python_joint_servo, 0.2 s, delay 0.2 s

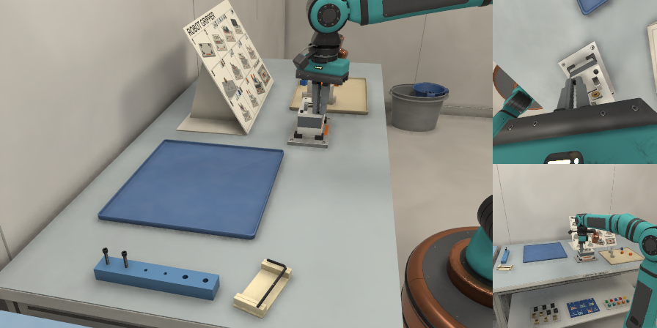R joints -24 -6 105 0 80 118, 549 215 86, 1 0 -100, 100 -6 1, 7. Camera 254 1189 495, 39 -78 -48, -90 -44 -2
arm.servo_j([-0.416, -0.108, 1.841, -0.004, 1.401, 2.052])
arm.gripper.move(0.007)

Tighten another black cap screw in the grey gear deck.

arm.servo_j([-0.416, -0.107, 1.841, -0.003, 1.401, 2.853])
arm.gripper.move(0.021)
